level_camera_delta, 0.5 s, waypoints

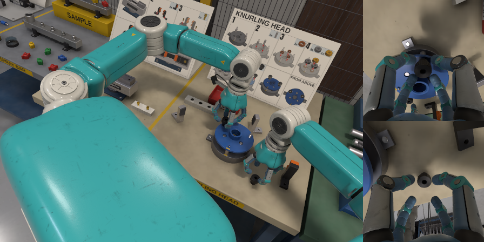R 309 622 423, 0 100 0, -3 0 -100, 42, tips 0 -28 123, 27 0 123, 0 28 123, -27 0 123. L 225 590 594, 1 100 0, 6 0 100, 36, tips 0 25 123, 24 0 123, 0 -24 123, -25 0 123. Base. Camera 681, 9 72 69, 99 -13 0

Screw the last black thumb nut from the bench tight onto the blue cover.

R500500500500500500501t500500500i500500500m500500500r500500500 L500500499499402501501t500499500i500500500m500501500r500500500 B500500500
